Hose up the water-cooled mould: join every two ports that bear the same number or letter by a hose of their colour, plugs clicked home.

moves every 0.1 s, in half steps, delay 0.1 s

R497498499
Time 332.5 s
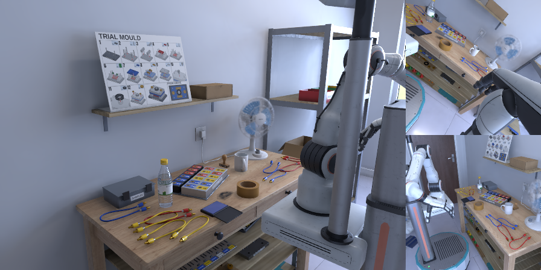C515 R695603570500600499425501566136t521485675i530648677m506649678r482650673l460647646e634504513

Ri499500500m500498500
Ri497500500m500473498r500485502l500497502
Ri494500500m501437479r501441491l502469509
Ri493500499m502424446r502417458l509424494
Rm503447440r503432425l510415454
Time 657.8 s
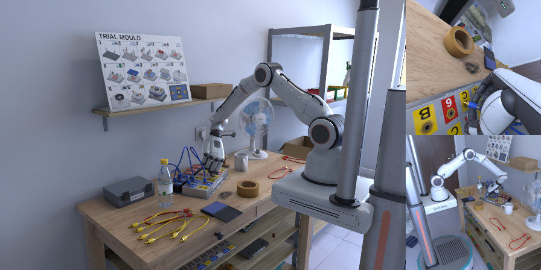C515 R507648618465593509520517404002t524548655i525582658m509562605r486557594l469556585e569519576

Rt501508496i502492495m500499495r500500496l501500496
Rt501513495i502488494r500500496
Rm500500495r500500496l501501496
Rm500500495r500500496l501501496
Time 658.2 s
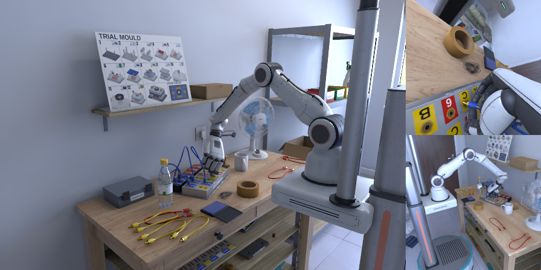C515 R507648618465593509520517404000t524549654i526581656m509561601r486557591l470556581e569519576

Rr500500496
R502494499t503518492i504483491m500500496r500501496l500501497
R503484494499502498500t504527485i505474484m500500496r500501496l500501497
R507476484497504499500t505529483i504472481m500500496r500501496l500501497
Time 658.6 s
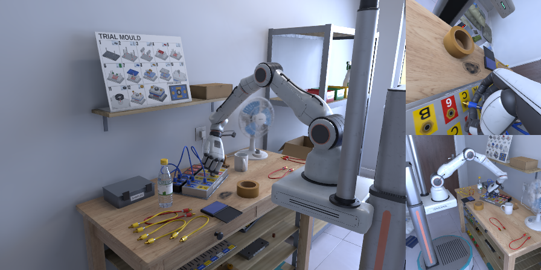C515 R507648618465593509520517403000t524551654i531580656m509561595r486557585l470557576e569518576

R515478473495506498500t506529484i501472481m500501496l500501497
R531482465489510497500r499501498
R548484462483514498500m500502498r499502498l500501498
R552482478480516504500t506529484m500502498
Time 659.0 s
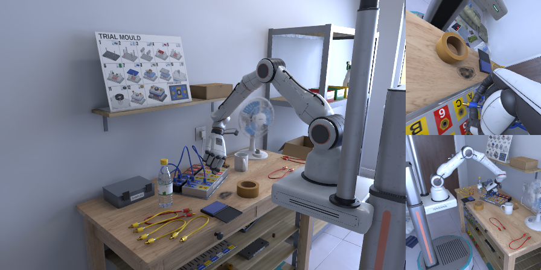C515 R512643611467594506514511402000t523552653i526580656m509562590r486558581l469559573e573512574

R543482511475514514500
R525484541475510521500r500502499
R506488556477508524500
R485492561480506529500
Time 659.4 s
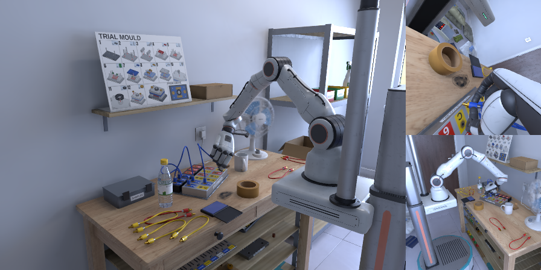C515 R519640613459591496504497400000t522552653i526580656m509564589r486560580l469559572e578514579

R463496561485502531500
R442500557490496531500
R421506543496492530500
R409510525501492527500
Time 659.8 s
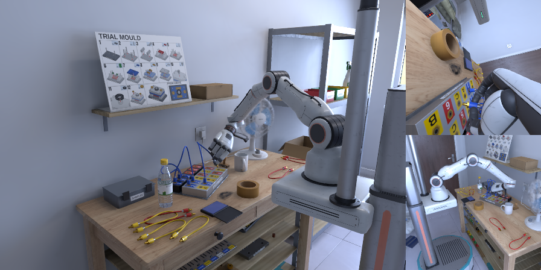C515 R510638625441579485505486401000t522552653i526580656m509564589r486561580l469559572e579531590

R406510504505490522500
R405506486508490518500
R408504473508492514500
R419502469509492511500
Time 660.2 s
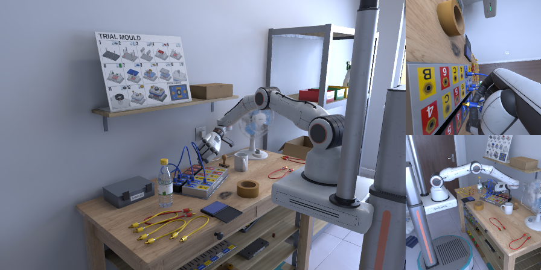C515 R490640627430569481515489402000t522552653i526580656m509564589r486561580l469559572e571547592

R431502470509492511500
R444502474506494511500
R459502479502496508500
R470504482502498508500
